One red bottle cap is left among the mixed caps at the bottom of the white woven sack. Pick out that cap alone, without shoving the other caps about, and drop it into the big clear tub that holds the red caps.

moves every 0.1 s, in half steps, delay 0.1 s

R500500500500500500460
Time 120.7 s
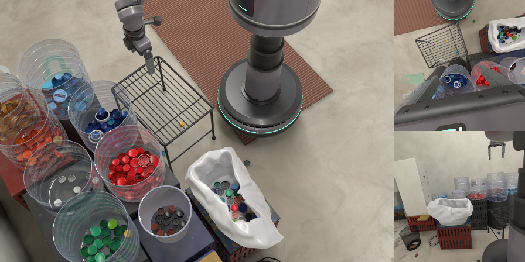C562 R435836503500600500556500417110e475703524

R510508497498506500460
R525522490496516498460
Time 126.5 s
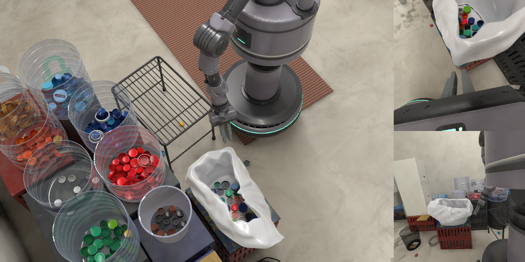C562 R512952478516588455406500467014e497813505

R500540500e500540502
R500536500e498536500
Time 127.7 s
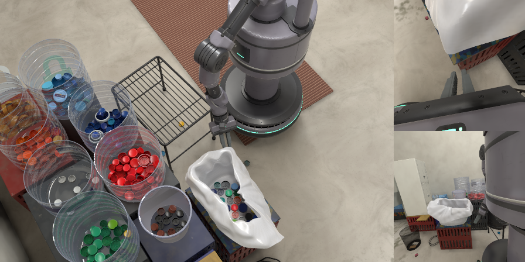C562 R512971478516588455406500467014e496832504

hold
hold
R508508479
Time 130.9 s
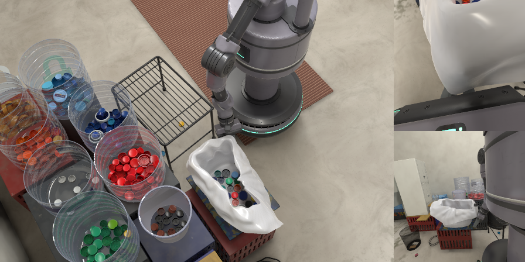C562 R517978480515588454405500469014e501839505

R506508547
R506508545502502500500
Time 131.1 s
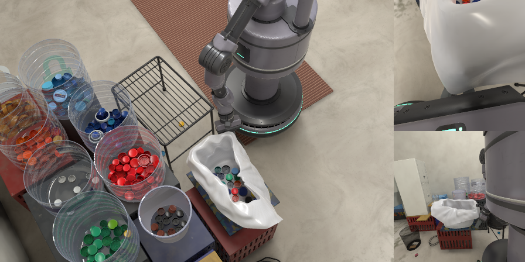C562 R518978485515588455405500469014e499839507

R506508545
R506508545
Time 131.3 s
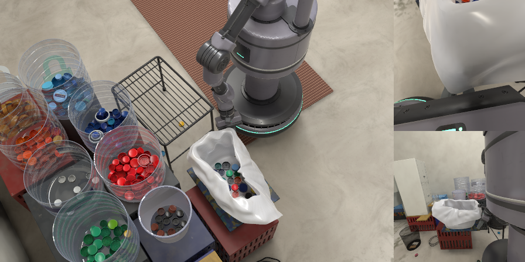C562 R518978490515588454405500469014e497840510

R506508545504502500500
R507506543
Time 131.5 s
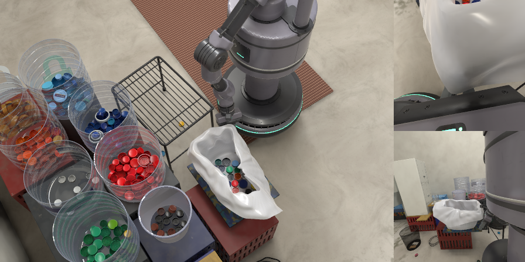C562 R518978494514588454405500470014e495841512

R505506533
R504506522
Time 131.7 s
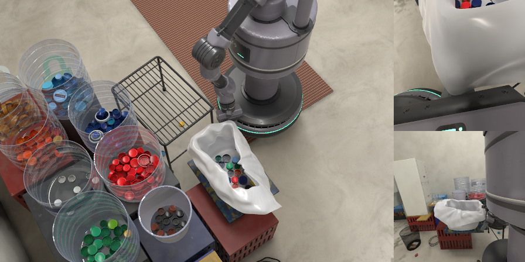C562 R519978498514588455405500470014e493841515

R501504512
hold
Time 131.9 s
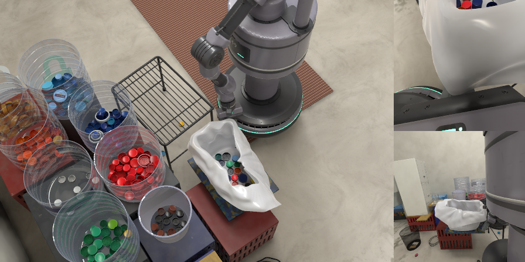C562 R519978499514588455405500470014e493841516

hold
hold
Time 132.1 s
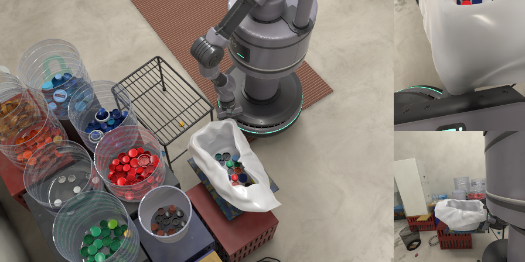C562 R519978499514588455405500470014e493841516

hold
hold
